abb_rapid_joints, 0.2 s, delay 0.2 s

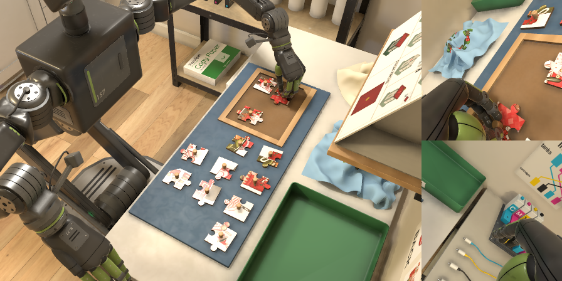R joints 78 79 -40 100 -98 93 -163, 441 -448 227, 0 0 -100, 100 0 0, 96, tips 15 -12 123, 21 106 124, 4 106 125, -13 107 122, -28 104 102. L joints 89 77 -91 103 91 -52 -1, 487 346 36, -1 -1 -100, -89 46 0, 5, tips 15 -37 124, 24 -58 125, 6 -57 125, -10 -41 63, -21 -40 57. Torso joints 282. Base. Camera 792 -642 1010, -32 55 -77, 86 50 0
T_ROB_R: MoveAbsJ [78.2,78.8,-39.9,99.5,-97.9,93.2,-163.4], vmax, fine, tool0;
T_ROB_R: g_MoveTo 96.0;
T_ROB_R: Set_thumb [15.0,-11.9,123.1];
T_ROB_R: Set_index [21.1,105.6,124.2];
T_ROB_R: Set_middle [4.0,106.2,125.3];
T_ROB_R: Set_ring [-12.5,106.7,121.6];
T_ROB_R: Set_little [-28.1,104.4,102.2];
T_ROB_L: MoveAbsJ [89.5,76.8,-90.9,103.5,90.9,-51.7,-1.0], vmax, fine, tool0;
T_ROB_L: g_MoveTo 5.3;
T_ROB_L: Set_thumb [15.1,-37.3,124.3];
T_ROB_L: Set_index [23.5,-58.4,125.3];
T_ROB_L: Set_middle [5.9,-56.7,124.7];
T_ROB_L: Set_ring [-9.9,-40.9,62.7];
T_ROB_L: Set_little [-21.3,-39.7,56.8];
Set_torso [281.9];
Set_base [0.0,0.0,0.0];

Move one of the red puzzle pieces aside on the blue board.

T_ROB_R: MoveAbsJ [78.3,78.8,-39.9,99.5,-97.9,93.3,-163.4], vmax, fine, tool0;
T_ROB_L: MoveAbsJ [89.3,76.8,-90.9,103.4,90.8,-51.6,-1.0], vmax, fine, tool0;
T_ROB_L: g_MoveTo 10.0;
T_ROB_L: Set_thumb [14.9,-34.1,124.6];
T_ROB_L: Set_index [23.6,-62.5,125.4];
T_ROB_L: Set_middle [5.9,-60.6,124.7];
T_ROB_L: Set_ring [-10.0,-41.0,63.1];
T_ROB_L: Set_little [-20.6,-39.7,57.4];
Set_base [0.0,-0.1,0.0];
